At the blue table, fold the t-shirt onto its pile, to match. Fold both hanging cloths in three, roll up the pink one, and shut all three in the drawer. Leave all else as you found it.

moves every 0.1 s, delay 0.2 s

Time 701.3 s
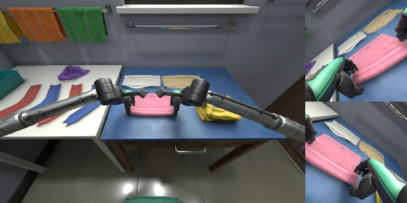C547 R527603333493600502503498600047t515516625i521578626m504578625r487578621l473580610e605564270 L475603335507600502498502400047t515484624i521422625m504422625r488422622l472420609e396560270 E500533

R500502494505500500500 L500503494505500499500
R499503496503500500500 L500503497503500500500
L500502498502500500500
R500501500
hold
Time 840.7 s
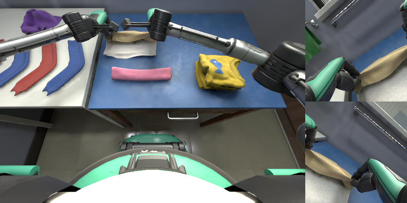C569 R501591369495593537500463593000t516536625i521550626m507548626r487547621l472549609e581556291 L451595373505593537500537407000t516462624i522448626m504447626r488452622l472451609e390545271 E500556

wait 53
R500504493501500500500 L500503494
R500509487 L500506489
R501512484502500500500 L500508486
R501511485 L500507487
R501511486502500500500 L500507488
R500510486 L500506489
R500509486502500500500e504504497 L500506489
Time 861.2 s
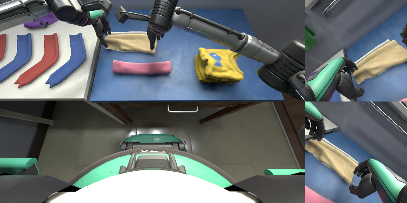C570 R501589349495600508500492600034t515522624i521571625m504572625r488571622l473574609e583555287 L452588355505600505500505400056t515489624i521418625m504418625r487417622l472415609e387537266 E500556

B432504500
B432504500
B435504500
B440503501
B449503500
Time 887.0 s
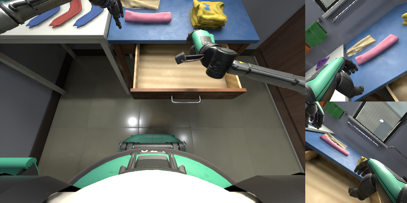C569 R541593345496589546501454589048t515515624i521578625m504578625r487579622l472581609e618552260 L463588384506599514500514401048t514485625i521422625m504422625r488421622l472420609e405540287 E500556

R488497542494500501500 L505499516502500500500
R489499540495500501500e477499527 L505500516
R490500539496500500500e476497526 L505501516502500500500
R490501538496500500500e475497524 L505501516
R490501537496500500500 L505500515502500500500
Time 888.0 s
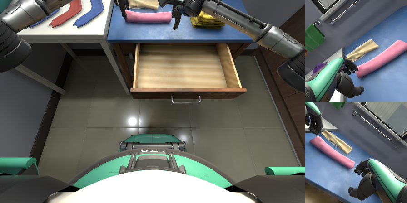C570 R528590387494596527500473596048t515515624i521578625m504578625r487579622l472581609e592551288 L469589402507598517500518402048t514485625i521422625m504422625r488421622l472420609e421541295 E500556

R493501534498500500500 L504501514502500500500
R493502534498500500500 L504501513
R494503534498501500500 L504501513
R494502531 L503502512501499500500
R497503519 L502501507
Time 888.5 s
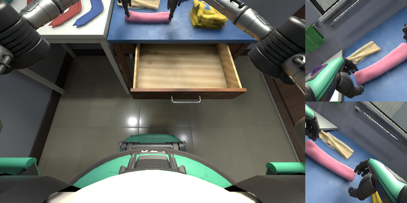C570 R524590403493597522499478598048t515515624i521578625m504578625r487579622l472581609e573548296 L471590408507598520500520402048t514485625i521422625m504422625r488421622l472420609e430541298 E500556

R500502506500500499500 L500500502501500501500
R502502500
hold
hold
R499506501 L498505501
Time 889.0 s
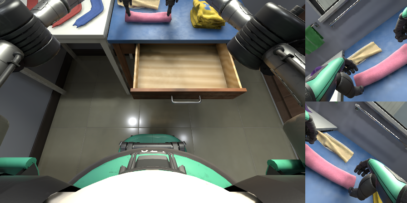C570 R522590412493598520499479598048t515515624i521578625m504578625r487579622l472581609e558544299 L471591411507598521500521402048t514485625i521422625m504422625r488421622l472420609e436541299 E500556

R497511501 L497510501
R497514500500501500500 L497514501
R497513500 L498513501
R499513500 L499512501
R499513499 L501512500
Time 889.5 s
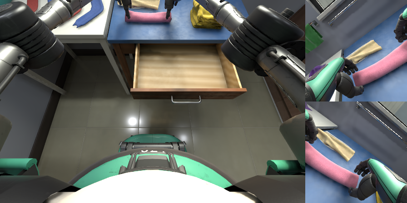C570 R521595412493598520500479598048t515515624i521578625m504578625r487579622l472581609e555545299 L470595412507598521500521402048t514485625i521422625m504422625r488421622l472420609e437543299 E500556

R501513499 L500512499
R500512499 L501512499
R500512499 L500511499
R500511499 L500511499
R501507499 L499507499
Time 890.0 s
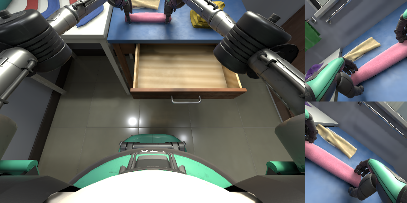C570 R521601412493598521500479598048t515515624i521578625m504579625r487579622l472581609e552547298 L470601412507598521500521402048t514485625i521422625m504422625r488421622l472420609e440546298 E500556

hold
hold
hold
R500502500t500505500i500495500m500495500r500495500l500495500 Lt501494500i500505500m500505500r500505500l500507500
hold
Rt500505500i500495500r500495500l500495500 Lt500494500m500505500r500505500l500507500
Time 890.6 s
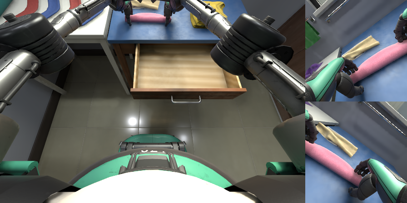C569 R521603412493597521500479598048t515515624i521579625m504579625r487579622l472581609e550548298 L470603412507598521500521402048t514485625i521421625m504422625r488421622l472420609e441547298 E500556

Rt500504500i500495500m500495500r500494500l500495500 L500501501t500495500i500504500m500505500r500505500l500506500
Rt500503500i500495500r500494500l500495500 Lt500495500i500504500m500505500r500505500l500506500
Rt500503500i500495500m500496500r500494500l500495500 Lt500495500i500504500m500505500r500505500l500505500
Rt500503500i500495500m500496500r500494500l500495500 Lt500495500i500504500m500505500r500505500l500505500
Rt500503501i500494500m500496501r500494500l500495500 Lt500494500i500504500m500505500r500505500l500505500
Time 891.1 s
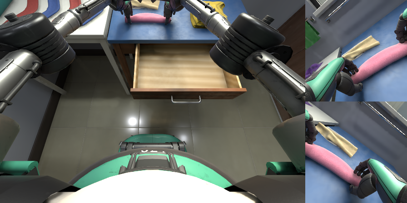C569 R521603412493597521500479598036t515522624i521573626m504573625r487571622l472572609e549547298 L470603412507598521500521402034t515476625i521427625m504428625r488429622l472431609e441547298 E500556

Rt500504500i500494499m500496500r500494499l501495500 Lt500494500i500505500m500505500r500506500l501505500
Rt500505500i500493499m500496500r500493499l501495500 Lt500495500i500505500m500505500r500506500l501505500
Rt500506500i500494500m500495500r500494499l500495500 Lt500494500i500505500m500505500r500506500l500504500
Rr500495500l500495500 Lt500494500i500506500m500506500r500506500l500504500
Rt499506499i500493499m500496500r500495500l500495500 Lt500493499i500506499m500506499r500506499l500504500
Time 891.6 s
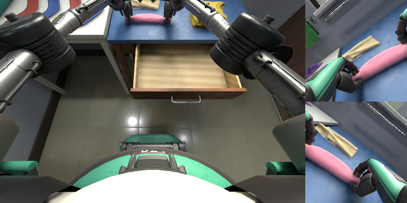C569 R521603412493597521500479598026t515526625i521567625m504567625r487563622l473565609e549547298 L470603412507598521500521402021t515469625i521433626m504433626r488437622l473438609e441547298 E500556

Rt499507499i500492499m500495500r501495500l500495500 Lt500492499i500507499m500507499r500507499l500504500
Rt499507499i500492499m500495500r501494500l500495500 Lt500497499i500508499m500502499r500506499l500504500
Rt500504500i500498500m500494500r500494500l500495500 Lr500505500l500504500
Rt500500499i499498499m500494500r500493499l500495500 Lt501482494i499509497m500506497r500499500l500498500
Rt500502499i499496499m500498499r500495499l500496500 Lt503468487i499515494m500510496
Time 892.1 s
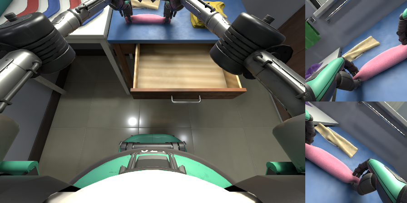C569 R521602412493597522500478598019t515530625i522564626m504564626r487557622l472557609e549547298 L470603412507597521500521402014t516466626i521436626m504437626r487444622l472444609e441547299 E500556

Rt501517495i499488496m500495497r501501499l500503500 Lt505459479i499521491m500513495
Rt503531489i499481494m500492496 Lt505463480
Rt504538482i499477491m500489495 Lm501513495
hold
Ri499477490m500489495 L500503499
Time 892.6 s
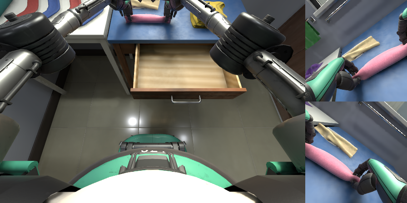C569 R521602412493597522500478598012t516535624i521561626m504562625r487553622l472554609e549547298 L470603412507597521500521402008t515460624i521438626m503437626r487443622l472443609e441547299 E500556

R501505498500500500500m500488495l501499500 L500503498500500500500
R501505497501500500500r500498500 L500504497501500500500
R502505496502500500500i500476490 L500504497502500500500e486500497
R502505496502501500500e520505499 L500504496503500500500
R502505496503501500500r500498499e519505499 L499503496504500500500
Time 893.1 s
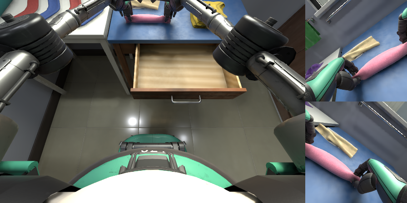C569 R521602412493597523500477597007t515539623i519561626m503561625r488555622l473555609e553549298 L470603412507597522500522403007t515460624i522438626m504437626r487443622l472443609e439547298 E500556

R502505496504501500500e517505498 L499504496504500500500
R502505495504500500500 L500504496504500499500
R502504495504500500500 L500503496504500499500
R502504496504500500500 L500503496504500500500
R501504497504501500500 L499503496504500500500
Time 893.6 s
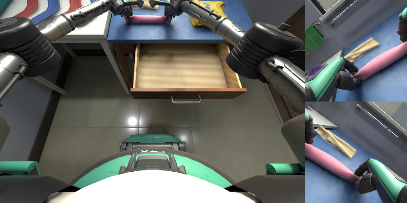C569 R521603410493595530500470595007t515540623i518562626m503561625r487555622l473555609e562551297 L470603410507595530500530405007t516459624i522437626m504436626r487443622l472443609e432548297 E500556

R501504497504501500500t505531484 L499503497505500500500
R501503497503500500500 L499502497504500500500
hold
R502502499 L500501500
R501501500
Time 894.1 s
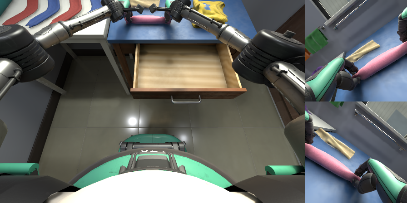C569 R521603409493593537500463593007t515540622i518562626m503562625r487555622l473555609e567554296 L470603409507593537500537407007t516459623i522437626m504436626r487443622l472443609e427550295 E500556

R501501500500501500500 L500500500
hold
hold
hold
hold
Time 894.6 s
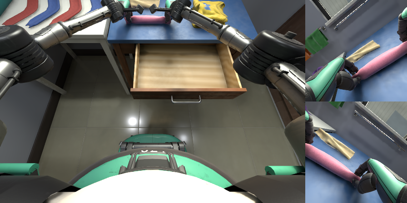C569 R521602409493592538500462593007t515540622i518562626m503562625r487555622l473555609e568554296 L470603409507592538500538407007t516459623i522437626m504436626r487443622l472443609e426550295 E500556

hold
R501498500499500500500 L499497501499500500500
R501495501498500500500 L499494501498500500500
R501492501497500500500 L499491502497500500500
R501491501497500500500 L499490501497500500500
R501490500497500500500 L500489500497500500500
R501489500497500500500 L500489500
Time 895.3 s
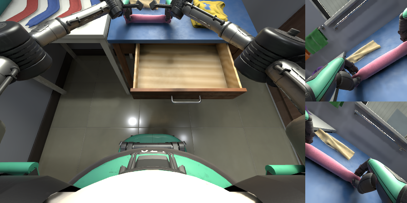C570 R521600409493593535500465594006t515540622i518562626m503561625r487555622l473555609e567552296 L470600409507593535500535406007t516459623i522437626m504437626r487443622l472443609e427549295 E500556

R501488500497500500500 L499488500497500500500
R501488500497500500500 L499489500497500500500
R501488500497500500500 L499488500497500500500
R501488500497501500500 L499488499497500500500e500489502
R501487499497501500500 L499487499497500500500e500489502
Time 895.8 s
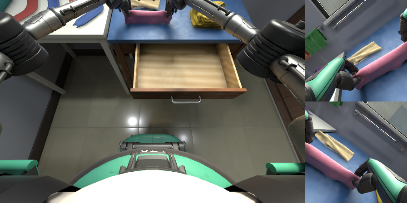C570 R521596409493595531500469595006t515540623i518562626m503561625r487555622l473555609e567549297 L470595409507595531500531405007t516459624i522437626m504437626r487443622l472443609e427545296 E500556

R500488499497500500500m501488495 L499488499497500500500
R501492499 L499493499497500500500
L499497500
Rr500498499l500499500
L500499500
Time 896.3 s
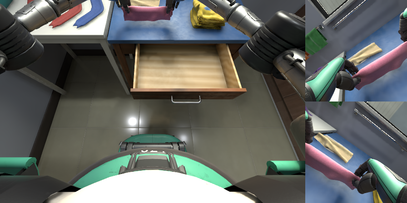C569 R521590408493596526500474596006t515540623i518561626m503560625r487555622l473555609e567546298 L470590408507596526499526403007t516459624i522437626m504437626r487443622l472443609e427541297 E500556

hold
hold
hold
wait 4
R501499492 L500499491
R502499483 L500499482
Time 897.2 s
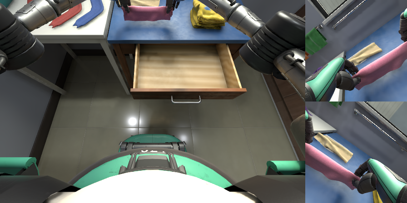C569 R521590408493596526500474596006t515540623i518561626m503560625r487555622l473554609e567546298 L470590409507596526499526403007t516459624i522437626m504437626r487443622l472443609e427541297 E500556

R503498477 L501499477
R504498476 L503499476
R506499477e525501493 L504500477
R507500478e524499493 L505500477
R507500478 L506500477
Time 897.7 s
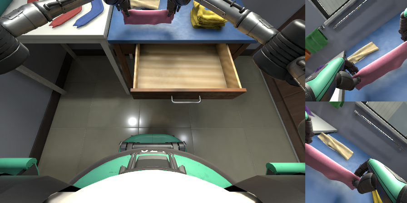C569 R522590401493596527500473596006t515540623i518561626m503560625r487555622l473554609e577548295 L471590401507596526500526403007t516459624i522437626m504437626r487443622l472443609e419542294 E500556

R508500477 L506500477e487498494
R510499477 L509500477500500500500
R513501477 L511501477
R517503476 L515503476
R520504476 L519504476
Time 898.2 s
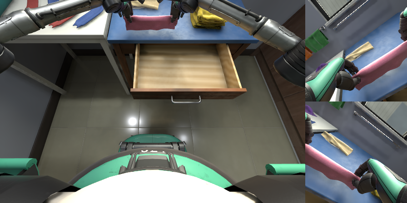C569 R526590388493596527500473596006t515540623i518561626m503560625r487555622l473554609e588549290 L475590388507596526499527404007t516459624i522437626m504437626r487443622l472443609e412542291 E500556

R524505476500501499500 L523506475500500500500
R525506476 L524507475
R526508476500500500500 L525508476e506504503
R526509477 L524508477500500500500e508504504
R525510479500500500500 L523508479501500500500e509505503
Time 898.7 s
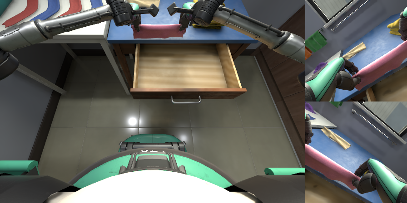C570 R535592378493596527501473596006t515540623i518561626m503560625r487555622l473554609e601550282 L484592378507596527500527404007t516459624i522437626m504437626r487443622l472443609e411545290 E500556

R522509480 L521509480
R520510481501500499500 L519511481
R519512482 L517513482501500500500
R519515483501500500500 L518515482
R518517484 L517517483501500500500
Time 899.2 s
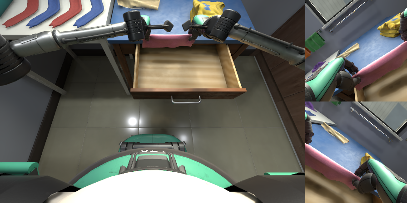C569 R547597367493596528500472596006t515540623i518561626m503560625r487555622l473554609e612550271 L495597367507596528500528404007t516459624i522437626m504437626r487443622l472443609e415548291 E500556

R517518485501500500500i502475490 L516518484501500501500
R515519486e509498486 L513519486
R512519487501501500500t505532483r501498500 L511519487501500500500
R509518489502501500500 L508519489502500500500e506509500
R507519490 L506518490e505508499
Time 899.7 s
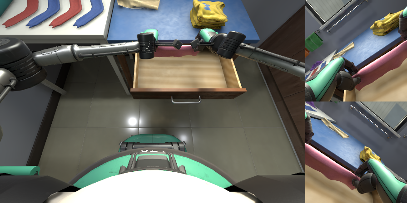C569 R556606359493595529500470596006t515540623i519561626m503560625r487555622l473554609e618550262 L504606359507595530499530405007t516459624i522437626m504437626r487443622l472443609e420554291 E500556

R505518491501500500500 L504517492502500500500e504508498
R504516493501500500500r500498499 L503516493e503508497
R503517493502500500500 L502517493502500500500e503509497
R503517495 L501517494e503509497
R502516496502500500500 L501516495502500500500e503508497
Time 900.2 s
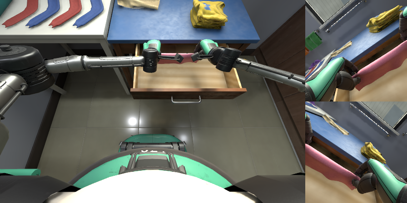C570 R558615355493594532500468595006t515540623i519561626m503560625r487554622l473554609e619552258 L507615355507594532499532405007t516459624i522437626m504437626r487443622l472443609e423558290 E500556

R501510498 L500510497
hold
hold
hold
hold
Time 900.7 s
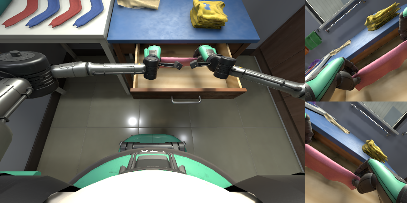C570 R559620353493594534500466594006t515540623i519561626m503560625r487554622l473554609e619554257 L507620353507594534499534406007t516459623i522437626m504437626r487443622l472443609e424561289 E500556

hold
hold
hold
R501500501 L499500501
R501500507503500499500 L499500507503500500500
R501501513505501499500 L500501513506500500500
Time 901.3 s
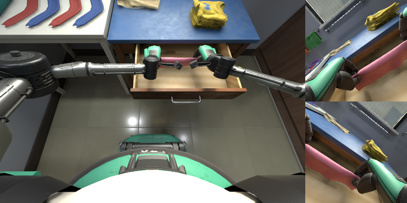C570 R559620353493594534500466594006t515540623i519561626m503560625r487554622l473554609e619554257 L507620353507594534499534406007t516459623i522437626m504437626r487443622l472443609e424561289 E500556

R501502514506501500500 L500502514506500500500
R500503512506500500500 L499503512506500500500
R500503508505500500500m502488495 L499503508505500500500
R500503505 L500504505
R501505501502500500500 L500504501
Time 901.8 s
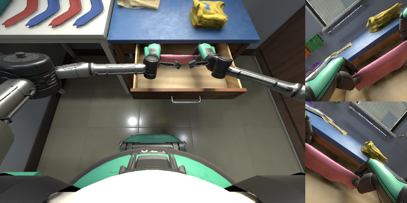C570 R559621359493591541500459591006t515540623i519561626m503560626r487554622l473554609e617557258 L507621359507591541499541409006t516458623i522437626m504437626r487443622l472443609e426562289 E500556

R501506498501500500500 L500505498501499500500
R501507494 L499507494
R500507492 L499508492
R500507488 L499507488
R501506485 L500506485e497502498
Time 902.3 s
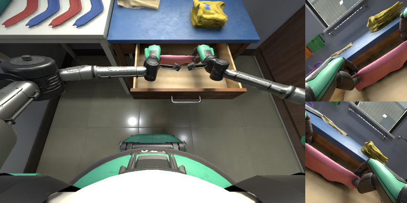C570 R559623359493590544500456590006t516540623i519561626m505561626r487554622l473554609e616559258 L507623359507590544500544410006t516458623i522437626m504437626r487443622l472443609e427564289 E500556

R501505482499500500500 L500505482499500500500e496501498
R501505481498500500500 L500505480498500500500e495502497
R500506481498500500500 L499505480498500500500e495503496
R500507481498501500500 L499506481498500500500
R500506483497501500500 L499506483498500500500
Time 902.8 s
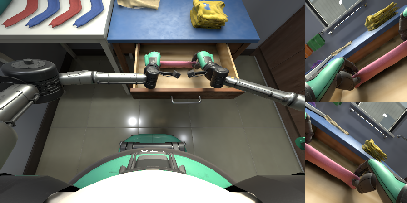C570 R559626352493590543500457590006t516540623i519561626m505561626r487554622l473554609e618559254 L507626351507590543500543410006t516458623i522437626m504437626r487443622l472443609e425566287 E500556

R500506484497500500500 L499506484497500500500
R501505486497500500500 L500505486497500500500
R501504487497500500500 L499504488497500500500
R500503488497500500500r500498499e503495499 L499503489497500500500
R500503490497500500500 L499502491
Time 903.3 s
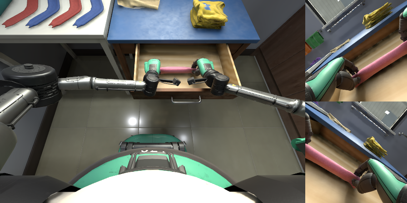C570 R559629343493592539500461592006t516540623i519561626m505560626r487554622l473554609e620558251 L507629343507592539500539408006t516458623i522437626m504437626r487443622l472443609e424568285 E500556

R501502494 L500502494
L500501497499500500500
hold
hold
hold
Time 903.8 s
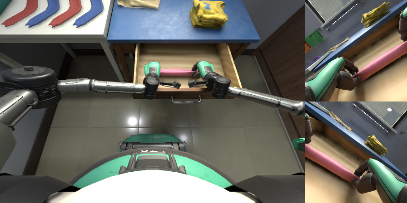C570 R559630339493593536500464593006t516540623i519561626m505560626r487554622l473554609e621556250 L507630339507593536500537407007t516458623i522437626m504437626r487443622l472443609e423568284 E500556

R500500500498500500500t503528486i501478491m500490495r501500500l499501500 L499500500498500500500t503471484i498519492m500511495r500500499l500498501
R500500499496500500500t501510495i502492496m499500498r500509501l499508501 L500499499496500500500t501490495i499507497m500502498r500493500l499491501
R500500498495500500500t499487501i501508499m499511499r500514500l499515501 L500499498495500500500t500514500i499493499m500492499r500485500l500485501
R500501496495500500500t499479502i500513499m500514500r500517500l500517500 L500500497495500500500t500522501i499489500m500489500r501488500l500484500e500495503
R500501496496500500500t498478501i500513499m500512500r501512499 L500501496496500500500t499523501i499488500m500489500r501490499l500488499
R500500495496500500500i500509499m500506500r500509499l501509499 L500501496496500500500m500492500r500494499l501494499
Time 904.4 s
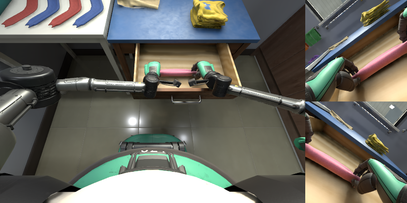C570 R559630339493594532500468595012t516537623i521564626m504565625r487562622l472562610e621556250 L507630339507594532500532405013t516462623i522435625m504434625r487435622l472434610e422568285 E500556

R499500495496500500500t500496500i500503500m500501500 L500501495496500500500t500504500i500498500m500498500
R499500496496500500500t500501500i500499500r500502500 L500500496496500500500m500501500
R500501496496500500500 L500500496496500500500t500498500i500502500
R500500496496500500500i500499500l500501500 L500500496496500500500
R500500495496500500500 L500500495496500500500m500501500
